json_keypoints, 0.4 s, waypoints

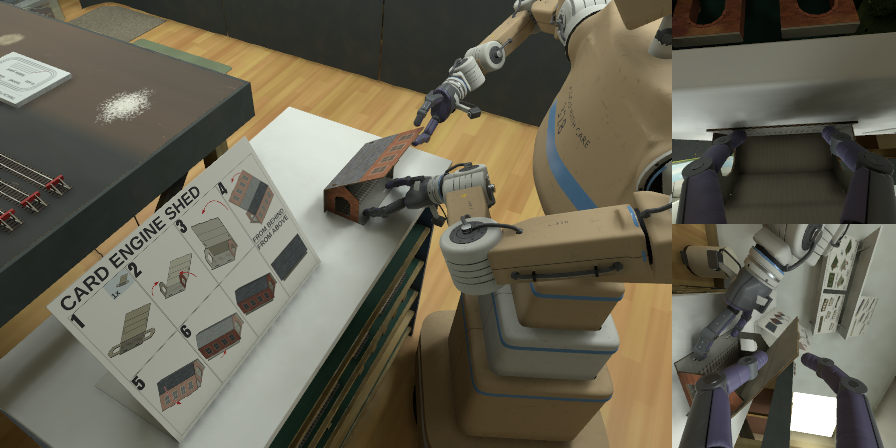R 345 -176 152, 53 84 -10, 2 11 99, 38, tips 0 -27 146, 0 28 147. L 418 -107 14, 74 -38 -56, 47 88 2, 88, tips 0 53 146, 0 -52 147. Base. Camera 460 736 807, 5 -69 -72, -100 -6 0
{"right": {"points": [281.6, -277.7, 164.6, 343.9, -179.4, 123.4, 345.3, -173.2, 181.5], "thumb": [0.0, -27.3, 146.1], "index": [0.0, 27.8, 146.9]}, "left": {"points": [329.0, -61.2, 80.7, 443.0, -58.9, 14.9, 392.4, -154.8, 13.1], "thumb": [0.0, 52.9, 146.1], "index": [0.0, -52.1, 146.7]}, "base": [0.0, 0.0, 0.000]}

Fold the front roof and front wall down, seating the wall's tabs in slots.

{"right": {"points": [283.4, -274.9, 163.4, 349.5, -177.1, 137.3, 342.6, -169.5, 166.0], "thumb": [0.0, -18.0, 144.9], "index": [0.0, 16.0, 144.7]}, "left": {"points": [330.9, -60.9, 74.4, 440.1, -65.5, 6.4, 396.6, -148.4, 6.6], "thumb": [0.0, 47.7, 147.0], "index": [0.0, -48.5, 146.6]}, "base": [0.1, -0.5, 0.000]}
